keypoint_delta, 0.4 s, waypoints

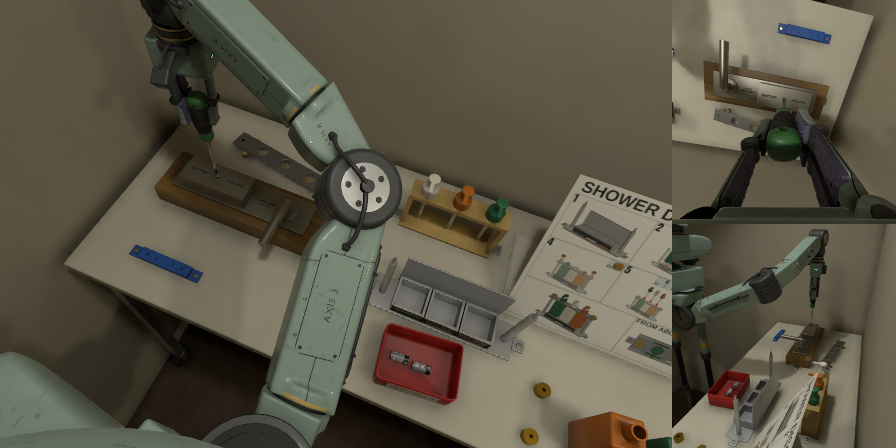R -188 534 534, 0 100 0, -98 0 20, 31. Base. Camera 797, 6 85 52, 100 -7 0

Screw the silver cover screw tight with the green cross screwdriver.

R500506501491501501510501498
